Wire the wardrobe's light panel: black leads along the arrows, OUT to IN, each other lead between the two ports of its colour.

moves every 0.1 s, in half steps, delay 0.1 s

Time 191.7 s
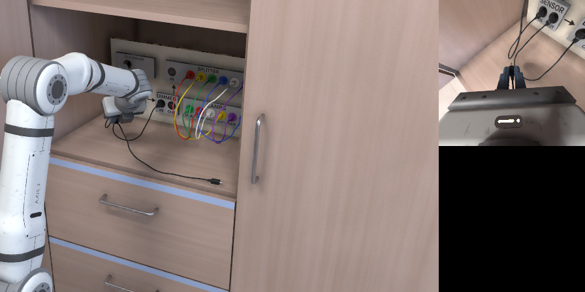C525 R431643592464567565588501547011e422578469

R549482534500542500500
R549484534500542500500
R549488534500540500500
R553492536500540500500
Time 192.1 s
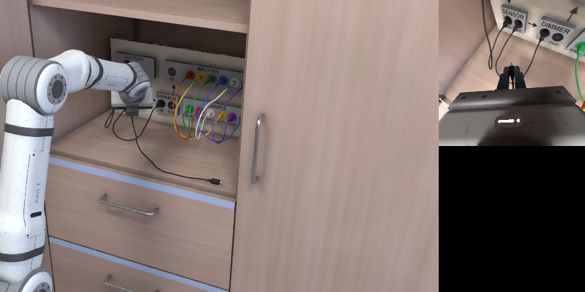C525 R442639599485567573598501519011e422578470

R553500539500540500500
R550506540500540500500
R552512541501540498500
R554516542501540498500
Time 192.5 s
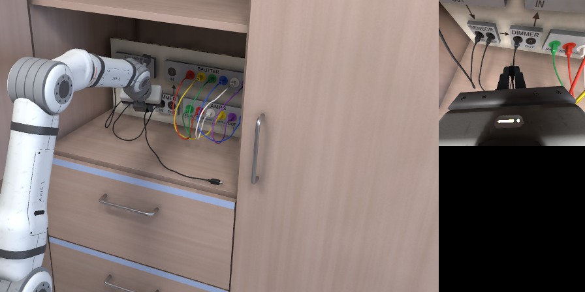C525 R452640607507567574600501490011e423580476

R551518545500536500500
R546516546500528500500
R533512540500518500500
R520504531
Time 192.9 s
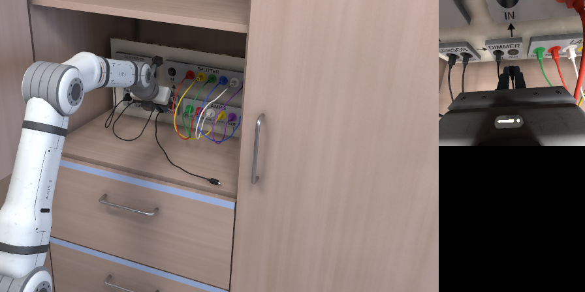C525 R463643617524567571595501468011e425585487

R509498516
R504498505
hold
hold
